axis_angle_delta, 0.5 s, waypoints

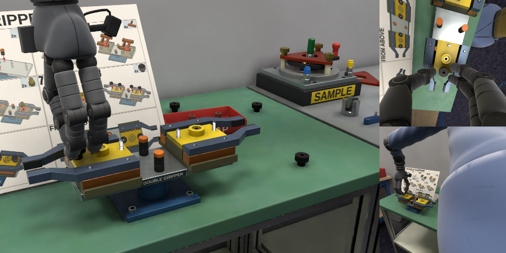R 678 223 125, -7 0 -100, -98 16 6, 29, tips 0 -27 176, 15 25 178, -15 24 179. Camera 179 495 362, 66 -65 -38, -70 -71 0

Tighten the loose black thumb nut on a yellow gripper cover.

position: -0.1 0.0 -0.5; rotation: -0.04 -0.67 -0.74 5.6; gripper: 1.3; thumb: 0.0 0.8 0.0; index: 0.0 -0.9 0.0; middle: 0.0 -0.9 0.0
